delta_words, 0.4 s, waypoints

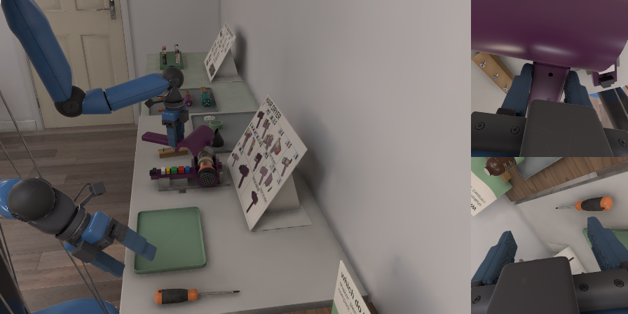R -198 588 626, 69 72 10, -72 65 24, 94. L -202 673 1318, 0 100 0, -36 0 -93, 44. Base. Camera 802, 0 49 87, 100 -1 0

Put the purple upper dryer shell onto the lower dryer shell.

R right 0 L right 55 down 13 near 130 ccw 28 close 10 B500500500
